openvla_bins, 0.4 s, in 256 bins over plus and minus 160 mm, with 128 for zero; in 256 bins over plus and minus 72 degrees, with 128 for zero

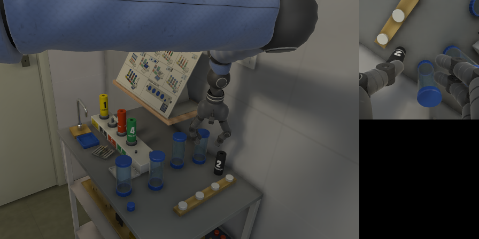R 107 76 1146, -8 81 58, -97 -19 14, 50, tips 0 -37 176, 15 35 178, -15 36 178. Base. Camera 814, 8 -86 -51

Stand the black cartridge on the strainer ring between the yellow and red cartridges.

172 144 152 129 133 131 84 128 128 128 128 128 128 128 128 128 128 128 128
